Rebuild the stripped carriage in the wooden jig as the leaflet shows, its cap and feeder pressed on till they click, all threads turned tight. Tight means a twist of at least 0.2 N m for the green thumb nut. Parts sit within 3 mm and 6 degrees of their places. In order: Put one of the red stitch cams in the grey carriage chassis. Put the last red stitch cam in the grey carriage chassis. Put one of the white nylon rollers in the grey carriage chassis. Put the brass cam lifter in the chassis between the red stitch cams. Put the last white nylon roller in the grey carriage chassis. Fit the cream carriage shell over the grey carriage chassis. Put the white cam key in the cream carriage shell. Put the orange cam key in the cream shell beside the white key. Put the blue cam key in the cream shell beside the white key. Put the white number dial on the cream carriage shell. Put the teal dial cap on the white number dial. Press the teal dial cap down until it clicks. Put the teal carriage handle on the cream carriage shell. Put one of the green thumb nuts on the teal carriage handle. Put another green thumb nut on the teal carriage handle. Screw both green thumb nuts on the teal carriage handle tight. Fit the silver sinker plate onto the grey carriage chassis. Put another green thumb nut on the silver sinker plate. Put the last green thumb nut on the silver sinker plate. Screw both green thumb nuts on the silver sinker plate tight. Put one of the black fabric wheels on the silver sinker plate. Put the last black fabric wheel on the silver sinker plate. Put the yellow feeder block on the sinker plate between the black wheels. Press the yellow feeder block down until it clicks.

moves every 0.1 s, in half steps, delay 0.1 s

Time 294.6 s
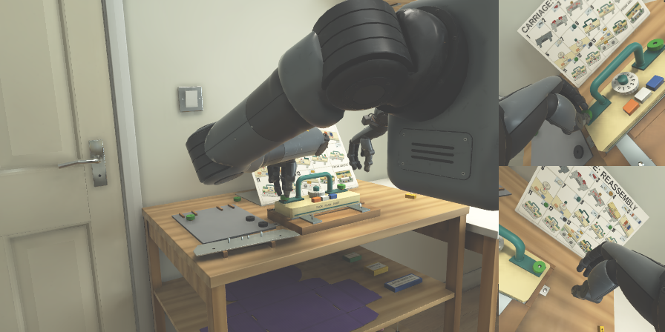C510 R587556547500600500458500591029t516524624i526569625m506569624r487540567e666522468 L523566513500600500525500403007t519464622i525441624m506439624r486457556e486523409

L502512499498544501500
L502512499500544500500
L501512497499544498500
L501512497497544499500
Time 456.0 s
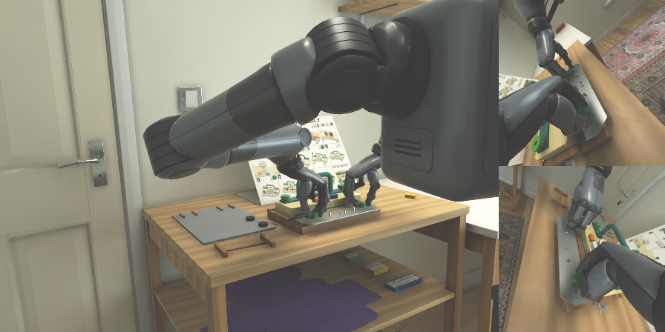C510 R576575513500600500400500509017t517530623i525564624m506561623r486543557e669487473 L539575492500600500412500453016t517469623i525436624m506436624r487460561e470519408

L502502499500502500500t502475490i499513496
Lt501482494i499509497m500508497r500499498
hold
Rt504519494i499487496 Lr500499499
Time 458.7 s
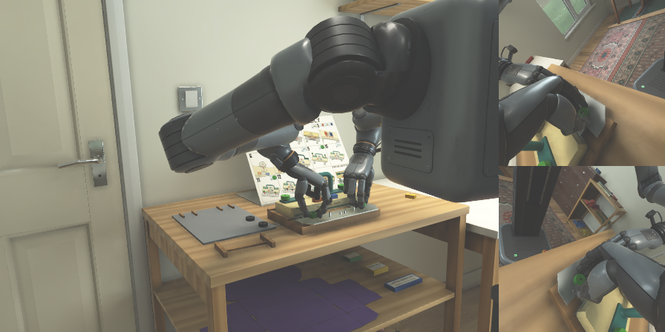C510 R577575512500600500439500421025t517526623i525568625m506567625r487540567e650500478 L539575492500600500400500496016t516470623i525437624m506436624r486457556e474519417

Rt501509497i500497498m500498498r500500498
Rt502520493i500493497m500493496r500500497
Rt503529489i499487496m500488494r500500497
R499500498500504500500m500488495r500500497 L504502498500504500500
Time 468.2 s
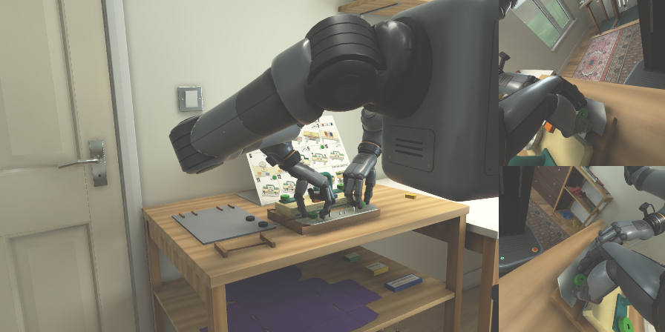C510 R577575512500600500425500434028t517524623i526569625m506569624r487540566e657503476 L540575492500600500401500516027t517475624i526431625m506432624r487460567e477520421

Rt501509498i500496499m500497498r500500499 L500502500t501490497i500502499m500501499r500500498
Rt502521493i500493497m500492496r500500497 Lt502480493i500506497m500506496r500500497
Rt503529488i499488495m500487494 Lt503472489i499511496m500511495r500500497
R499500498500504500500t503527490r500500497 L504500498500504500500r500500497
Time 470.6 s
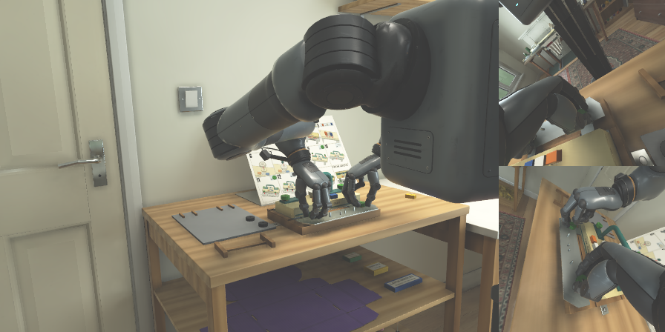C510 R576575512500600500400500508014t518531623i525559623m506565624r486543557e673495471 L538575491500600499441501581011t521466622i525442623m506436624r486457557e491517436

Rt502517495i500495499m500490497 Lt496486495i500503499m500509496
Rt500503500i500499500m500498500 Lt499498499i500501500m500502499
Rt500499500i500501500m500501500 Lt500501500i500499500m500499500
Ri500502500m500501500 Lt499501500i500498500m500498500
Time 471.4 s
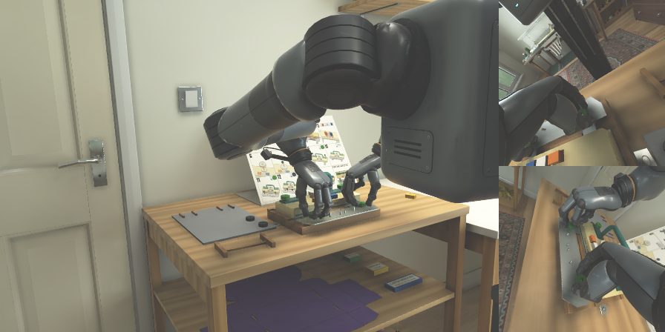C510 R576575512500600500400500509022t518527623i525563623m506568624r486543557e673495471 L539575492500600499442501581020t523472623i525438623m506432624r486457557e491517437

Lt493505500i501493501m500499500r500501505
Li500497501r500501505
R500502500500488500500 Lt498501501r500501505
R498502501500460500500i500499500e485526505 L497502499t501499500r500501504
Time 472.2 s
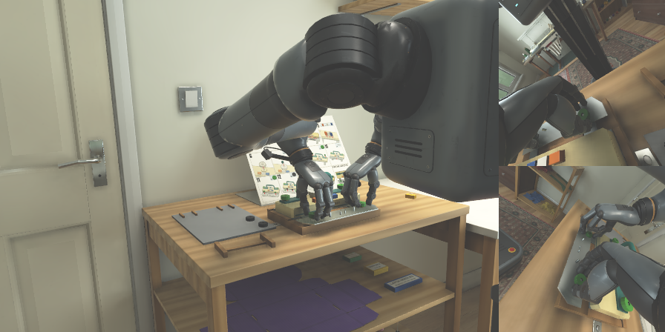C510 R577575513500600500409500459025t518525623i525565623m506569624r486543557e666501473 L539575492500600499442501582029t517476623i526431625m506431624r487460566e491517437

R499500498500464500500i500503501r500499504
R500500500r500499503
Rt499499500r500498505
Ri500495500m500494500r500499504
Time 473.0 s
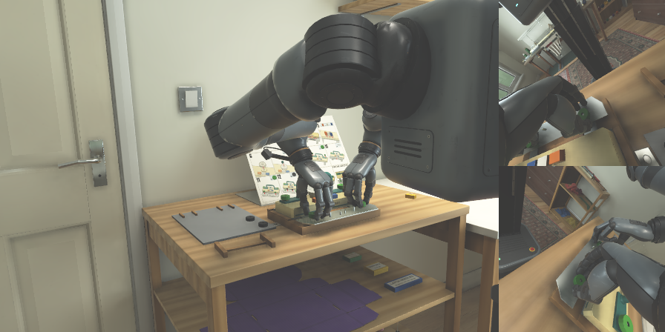C510 R576575513500600500421500438021t517526623i525563624m506564624r487541566e658504476 L539575492500600499442501582029t517476623i526431625m506431624r487460566e492517437

Rt501510498i500494499m500494498r500500499
Rt502522493i499489496m500488495r500500497
Rt503528490i499486495m500486494
R500502500500510500500r500500497
R499502498500522500500t504528490i499486495m500485494r500500497
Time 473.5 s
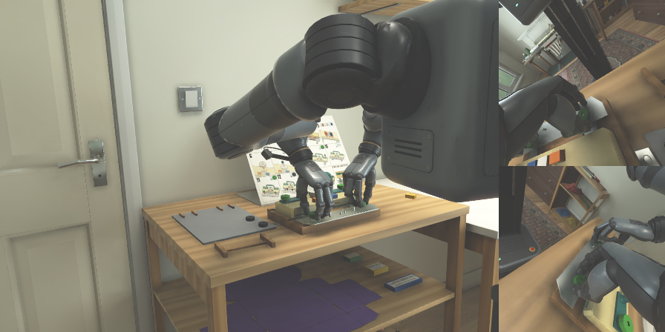C510 R576575513500600500421500438017t516528623i525561624m506562624r487540564e658504476 L539575492500600499442501582029t517476623i526431625m506431624r487460566e492517437

R499502498500530500500i499486495r500500497
R500502500500534500500r500500497
R498502501500534500500
R499502503500534500500t506529489r500501497e529482490
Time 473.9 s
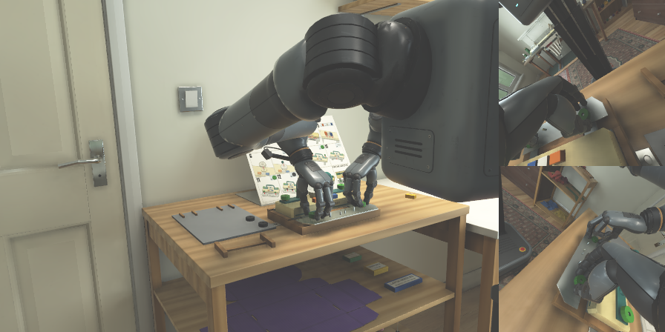C510 R576575512500600500412500452017t514528623i525559624m506562624r487540561e664503474 L539575492500600499442501582029t517476623i526431625m506431624r487460566e492517437

R500502504500534500500
R500502504500534500500i499490496m500484492r500501498
R501502506502534499500
R501502506502534499500
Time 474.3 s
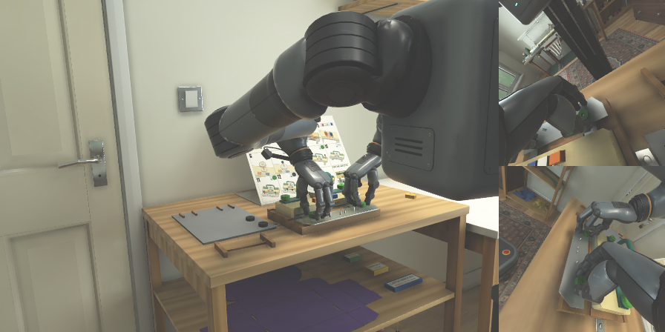C510 R576575512500600499403500475016t514528623i524557623m506563625r487541558e669501472 L539575492500600499442501582029t517476623i526431625m506431624r487460566e492517437

R501502506503536501500t510528490m500482492r500501499e518474495
R502502508501536502500
R502500508500526500500
hold
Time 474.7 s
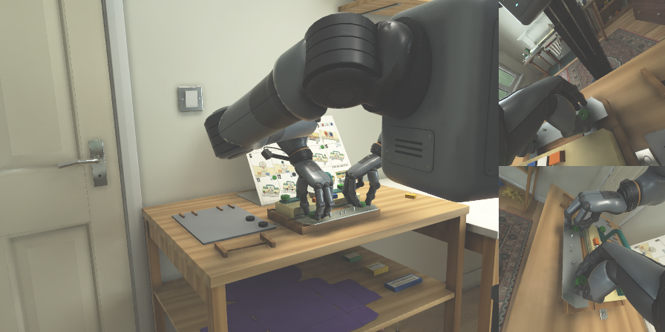C510 R576575511500600500400500503015t512528623i524556623m506564625r486543557e672497471 L539575492500600499442501582029t517476623i526431625m506431624r487460566e492517437

R503502510502504499500t504528489i499491497m500478490
hold
hold
hold
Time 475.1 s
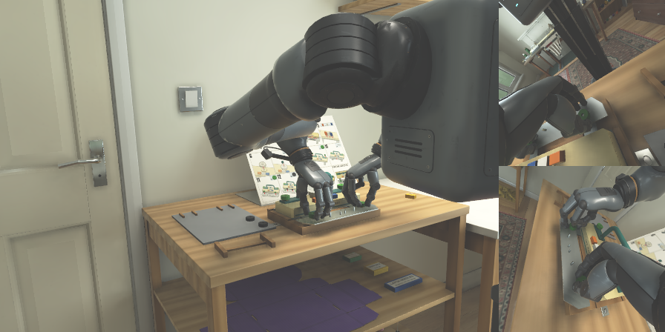C510 R576575511500600499400500508012t518531623i524555623m506564625r486543557e673497471 L539575492500600500442501582029t517476623i526431625m506431624r487460566e492517437

Rt503527489i499492497 L501504502
Rt502526490i499493497 L502506504
L503508505
Rt502525491i500494498m500479491
Rt503524491
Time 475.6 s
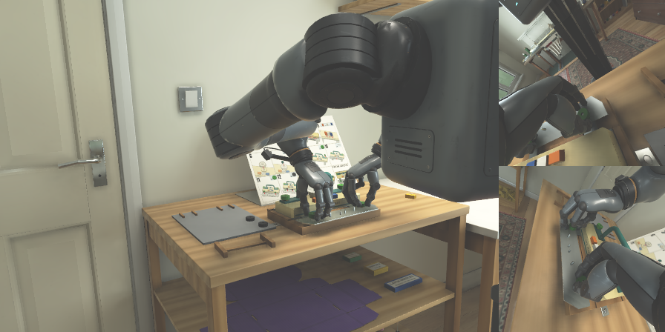C510 R576575511500600499400500508012t518531623i524555623m506564625r486543557e673497471 L540575492500600499442501581029t517476623i526431625m506431624r487460566e492517437

hold
R503502510t502523492m500480491
Rt501516495i500496498m500486494
Rt500505499i500499500m500496499
Rt500499500i500501500m500501500
Ri500501500m500501500
Rt500499500i500502500m500501500
Rt500498500i500502500m500502500
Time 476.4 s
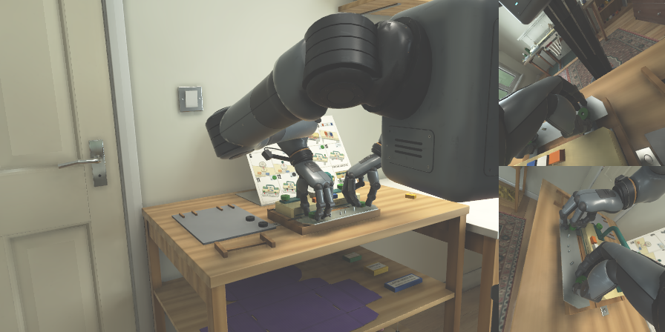C510 R576574511500600499400500508017t518528623i524557624m506566626r486543557e673497471 L540575492500600499442501582029t517476623i526431625m506431624r487460566e492517437

Rt500494500i501509500m500505499r500499502
Rt500493500i501511500r500499505
Rt500497500i501511500m500502499r500498506
Rt499501500i501506500r500499506 L500502500
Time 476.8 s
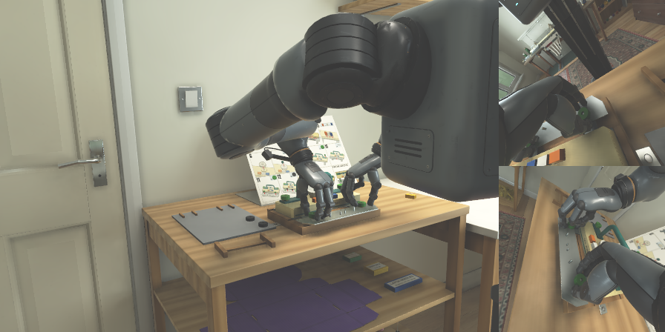C510 R576574513500600500400500508031t517522623i525568624m506571625r487541560e673497471 L540575492500600499442501582029t517476623i526431625m506431624r487460566e492517437

R500502500500496500500i500501500m500499500r500499505
R499502503500476500500i500498500
R500504504500454500500r500500502
R499504503500438500500
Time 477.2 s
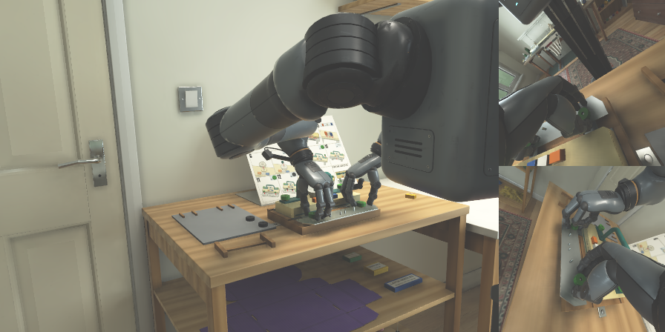C510 R576574513500600500400500496030t517524623i526570624m506570625r487540566e672498471 L540575492500600499442501582029t517476623i526431625m506431624r487460566e492517437

R497502499500436500500
R497500499498460501500
hold
R502500499500498500500
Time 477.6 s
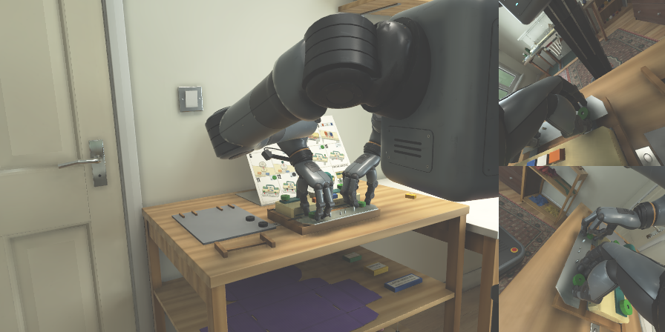C510 R576575513499600500408499462029t517524623i526569624m506570625r487540567e665502474 L540575492500600499442501582029t517476623i526431625m506431624r487460566e492517437

Rt500503500i500498500m500496500
R500502500t500508500i499493500m500491500
Rt500510500i499490500
Rt500498500i499494501m500494500
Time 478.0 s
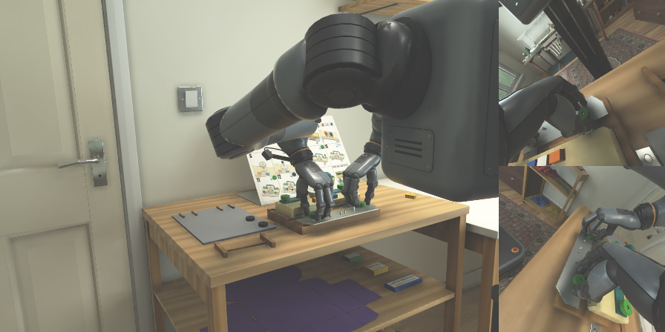C510 R576574513499600500408499461021t517527624i525565624m506564625r487540567e665502474 L540575492500600499442501582029t517476623i526431625m506431624r487460566e492517437

Rt500502499i500501500m500498499
Rt502515496i500496498m500493497r500500499
Rt503528491i499491496m500489495r500500497
Rt504533487i499487495m500486493
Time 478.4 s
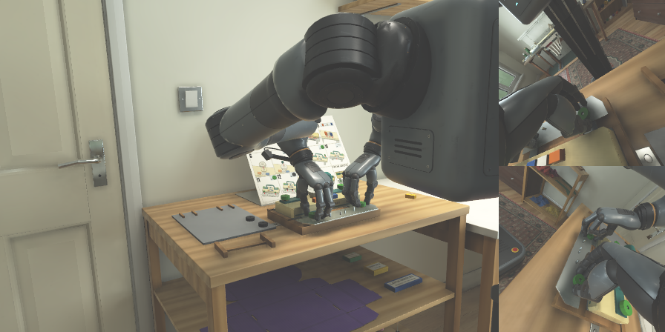C510 R576574513500600500408500461019t517527624i525563624m506562625r487540566e665502474 L540575492500600499442501582029t517476623i526431625m506431624r487460566e492517437

R500502500500504500500t503531488r500500497
R498502501500514500500t503531488i499486495m500485493r500500497
R498502501500526500500r500500497
R500502500500532500500r500500497e523480493
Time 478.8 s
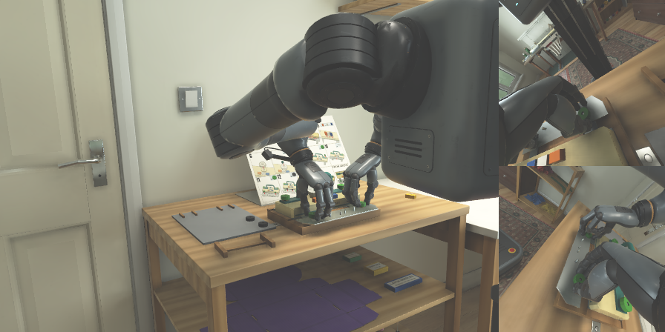C510 R576575513500600500406500466017t517529623i525563624m506562625r487540562e666502473 L540575492500600499442501582029t517476623i526431625m506431624r487460566e492517437

R500502500502532499500
R499502503502532499500r500501497
R499502503500532500500
R501502502500532500500
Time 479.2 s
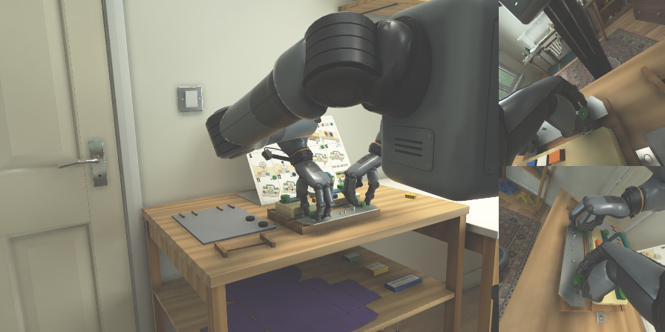C510 R576575513500600500401500489016t513529623i525562624m506562625r487541559e670499472 L540575492500600499442501582029t517476623i526431625m506431624r487460566e492517437

R500502504500528500500t509530488i499488496m500484493r500501499
R500500504500518500500
Rt512531488r500501499e503484501
hold
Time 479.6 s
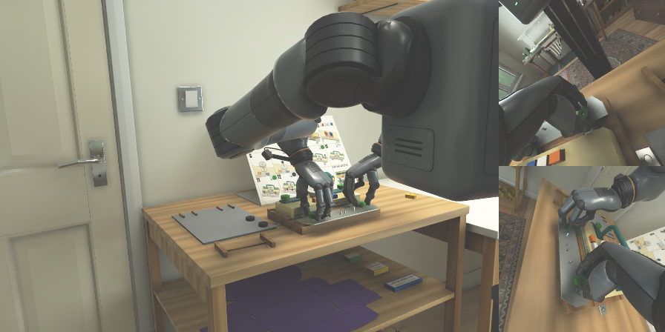C510 R576575513500600499400500508016t511530623i525561624m506563625r487542557e673497471 L540575492500600499442501582029t517476623i526431625m506431624r487460566e492517437

hold
Rt509522493i499492497m500488495
R501502502t502507499i500497499m500496499
Rt499500500i500501500m500501500
Rt500499500i500501500m500501500
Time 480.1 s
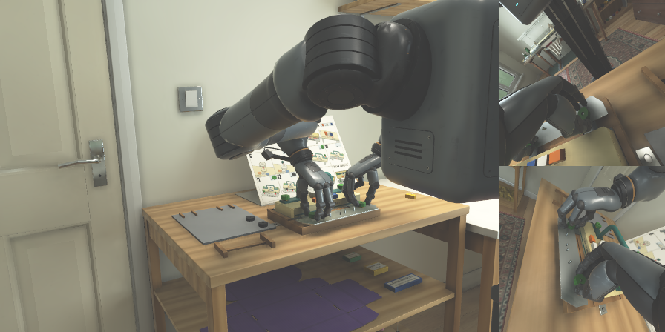C510 R576574513500600500400500508017t512529623i525561624m506563625r486543556e673496471 L540575492500600499442501582029t517476623i526431625m506431624r487460566e492517437

Rt501499500i500502500m500502500
Rt501498500i500502500m500502500
Rt502495499i501506500m500506499r500499502
Rt503496500i501507500m500505499r500499505
R500502500t504498500m500503499r500499505
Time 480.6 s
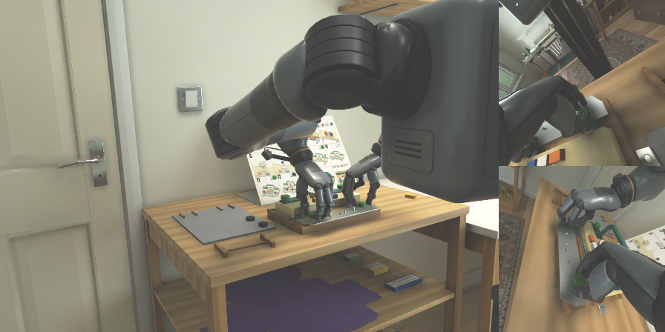C510 R576574513500600500400500509025t512525623i525566624m506567625r486542557e673496471 L540575492500600499442501582029t517476623i526431625m506431624r487460566e492517437

Rt503500501i500501501r500499506
Ri500499500r500499505
Rt501501500r500499504
Rt501501500i500499500
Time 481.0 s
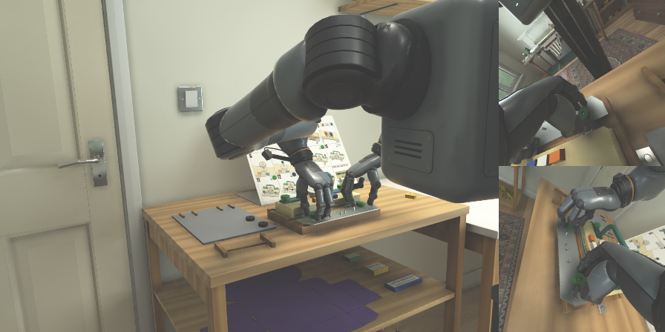C510 R576574513500600500400500509031t516523624i526570625m506570624r487541564e673496471 L540575492500600499442501582029t517476623i526431625m506431624r487460566e492517437

Rr500500501
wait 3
R500504500
hold
hold
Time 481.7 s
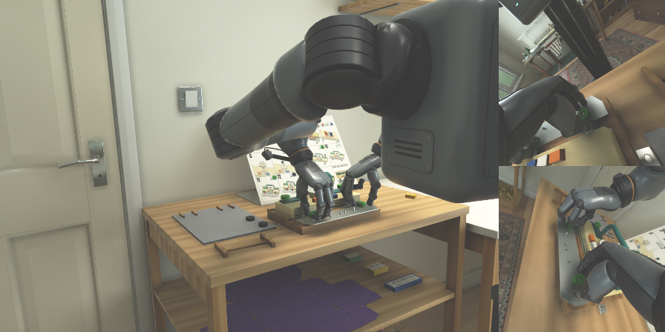C510 R576575513500600500400500509029t517524624i526569625m506570624r487540566e673496471 L540575492500600499442501582029t517476623i526431625m506431624r487460566e492517437

L500500500
L500488500
L500474500
L500468500
L500470500e492478502
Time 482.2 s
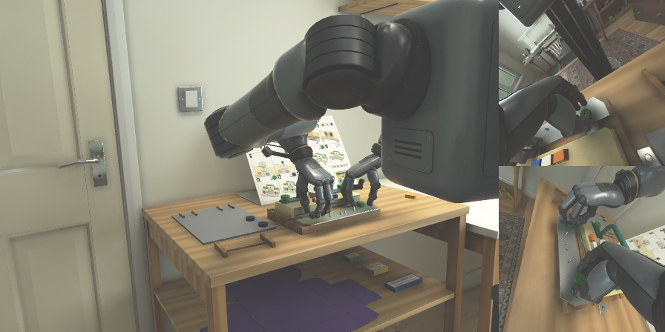C510 R576575513500600500400500509029t517524624i526569625m506570624r487540566e673496471 L540572492500600499442501582029t517476623i526431625m506431624r487460567e491516437

L500482500
hold
hold
hold
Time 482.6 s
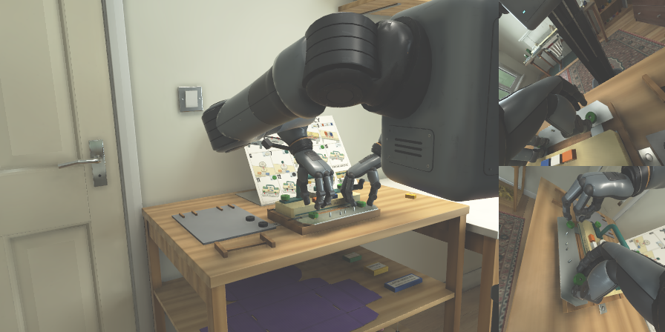C510 R576575513500600500400500509029t517524624i526569625m506570624r487540566e672496471 L540568492500600500442501582029t517476623i526431625m506431624r487460567e490514437

hold
hold
L499500498
hold
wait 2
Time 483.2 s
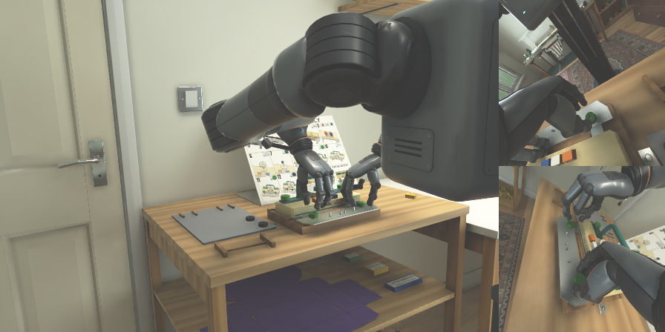C510 R576575513500600500400500509029t517524624i526569625m506570624r487540566e672496471 L540568492500600499442501582029t517476623i526431625m506431624r487460567e490514437

Lt500501500i500498500
Lt500508502i501489502m500507496
Lt500521502i502479502m500521479
Lt500530499i503471499m500522464
Lt500527497i502476497m500515461
Lm500504474
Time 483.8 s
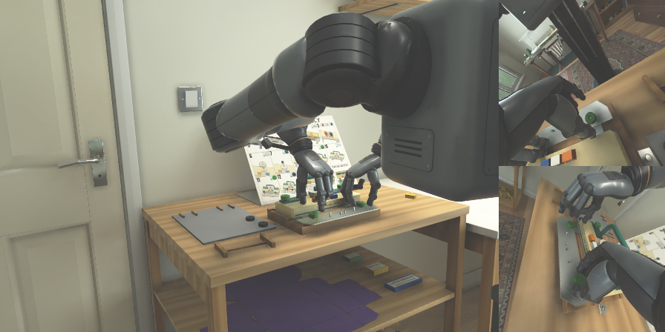C510 R576575513500600500400500509029t517524624i526569625m506570624r487540566e672496471 L539568492500600499442501582049t517496625i528409627m506451602r487460567e490514437

hold
Lm500500496
hold
Lm500501499
hold
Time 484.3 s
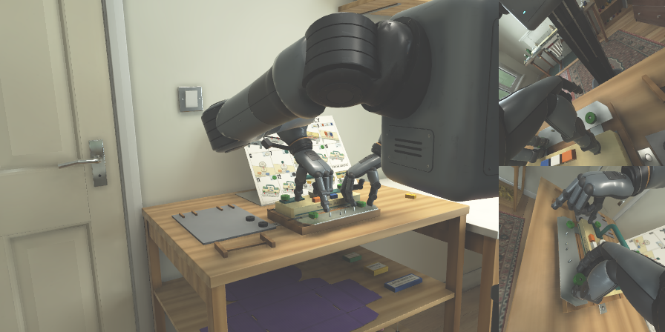C510 R576575513500600500400500509029t517524624i526569625m506570624r487540566e672496471 L539568492500600499442501582070t516512622i529395624m506456575r487460567e490514437

hold
R502476504 L494502501500484500500t500489502i499504502
R507450510500502500500 L486502503500470500500t500484500i499510501
R526448529500508500500 L481502503502464499500t501484496i499512501
R546458551500516500500 L480502501502462499500t501488491i499511499
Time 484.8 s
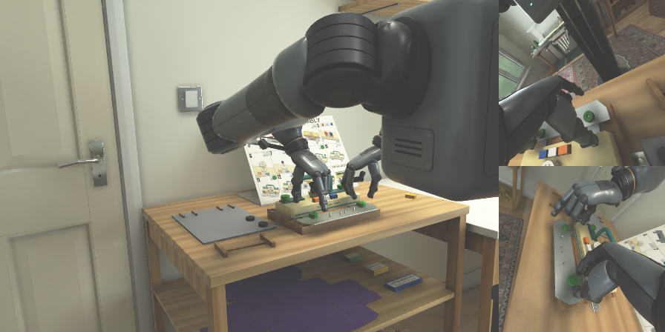C510 R578568515500600500400500510029t517524624i526569625m506570624r487540566e674493471 L538568493500600499431500573053t517499623i528403626m506456575r487460567e488514435

R560468566500520500500 L481502503500462500500t500488486i499510493
R564476573500522500500 L484504504500462500500t500489489i499512487
R564480573500522500500 L485502505500462500500t500490494i500511486
R566478572500522500500 L482504505501464497500t500497498i499510491
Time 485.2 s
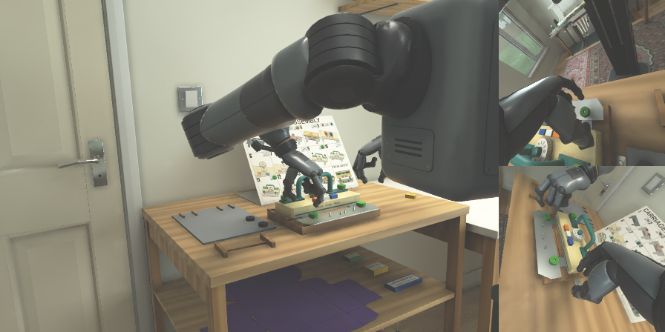C510 R590561529500600500403500525029t517524624i526569625m506570624r487540566e678490468 L534568493500600500413500550029t517484609i527420615m506456575r487460567e482515429

R565476570500522500500e505484497 L481502503501464497500t500497499i500503496e471494470
R563478571500522500500e500486500 L481502503500462500500i500502499
R564478573502522499500e498492501 L481502503500462500500i500502499
R562482569502522499500e494492505 L481504503502464499500t500496499i499506499m500500498r500500499
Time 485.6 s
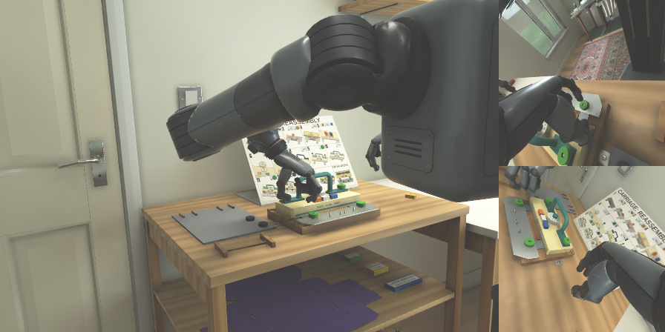C510 R604556545499600500409500540029t517524624i526569625m506570624r487540566e679489467 L530568494500600500403500523022t517480608i526426609m506456575r487460567e476515423

R551498557502518499500 L481502503502464499500t500501500i500501500m500499500r500500501
R536512540500512500500 L482502505499462498500t500496499i500504499m500500499r500500499
R520514521 L482502505499462498500t500501501i500499501m500500501r500500501
R506506508502502499500 L483502502502464499500
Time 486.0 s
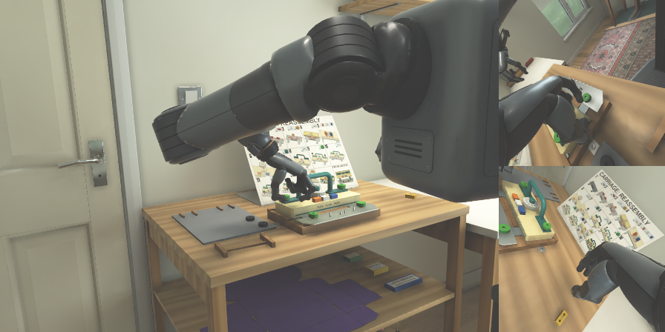C510 R614555556499600499414500551029t517524624i526569625m506570624r487540566e677489469 L526568495501600499400501495018t518477607i526430608m506456574r487460566e472515416

L483502502502464499500i500498501
L481502503500462500500
L481502503500462500500
L483504502500464500500
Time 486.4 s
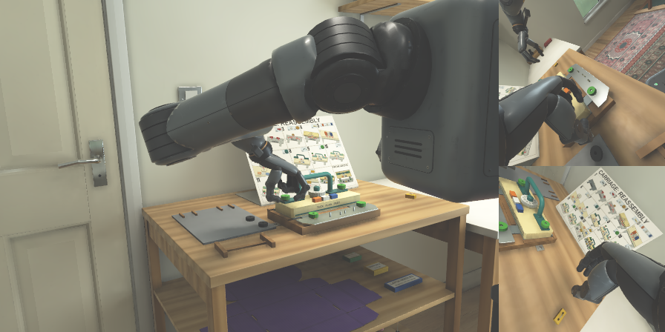C510 R615555556500600500414500551029t517524624i526569625m506570624r487540566e677490469 L522568496500600500405500468020t517479608i526428609m506456575r487460567e468514409

L484502504502464499500
L481502503502464499500
L481502503500464500500e486484473
L483502502500462500500e489484479
